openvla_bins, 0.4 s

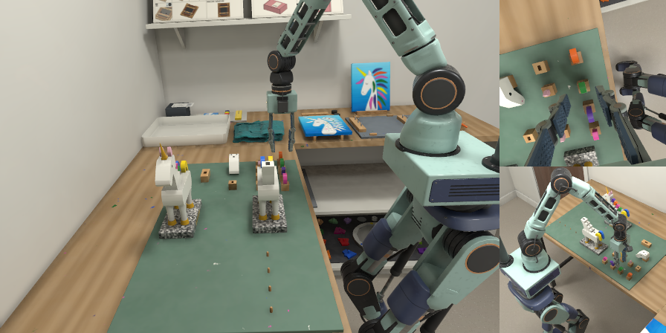R 110 -74 1178, 4 91 42, 100 -4 -1, 47. Base. Camera 547, -4 -91 -42

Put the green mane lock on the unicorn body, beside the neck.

130 156 143 128 132 128 87 128 128 128
